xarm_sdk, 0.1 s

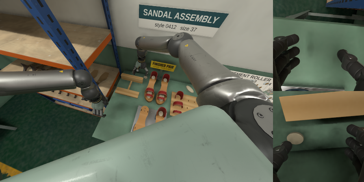R 675 -255 54, 1 1 -100, 58 82 2, 94, tips 0 -56 145, 23 55 147, 0 55 147, -23 55 147. L 413 114 97, 0 1 -100, 82 -57 0, 65, tips 0 42 145, 23 -41 146, 0 -41 147, -23 -41 147. Base. Head -19 58. Camera 122 -23 702, 50 -17 -85, -33 -94 0
right.set_servo_cartesian([675.0, -255.2, 54.0, 179.0, 0.2, 144.6])
right.set_gripper_position(633)
right.move_thumb(0.0, -56.4, 144.8)
right.move_index(23.0, 54.7, 146.7)
right.move_middle(0.0, 55.2, 146.7)
right.move_ring(-23.0, 55.1, 146.5)
left.set_servo_cartesian([413.0, 113.9, 96.8, -179.8, -0.6, 55.3])
left.set_gripper_position(440)
left.move_thumb(0.0, 42.4, 145.1)
left.move_index(23.0, -40.6, 146.2)
left.move_middle(0.0, -40.6, 146.7)
left.move_ring(-23.0, -41.3, 146.7)
base.move(0.0, 0.0, 0.0)
head.move(-19.2, 58.0)

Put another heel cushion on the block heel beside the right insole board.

right.set_servo_cartesian([672.2, -262.6, 46.4, 179.0, 0.2, 144.6])
right.set_gripper_position(675)
right.move_thumb(0.0, -60.4, 144.8)
right.move_index(23.0, 58.7, 146.7)
right.move_middle(0.0, 58.2, 146.7)
right.move_ring(-23.0, 58.2, 146.5)
left.set_servo_cartesian([412.9, 114.1, 96.8, -179.8, -0.6, 55.3])
left.set_gripper_position(444)
left.move_thumb(0.0, 43.0, 145.1)
left.move_index(23.0, -40.9, 146.2)
left.move_middle(0.0, -40.9, 146.7)
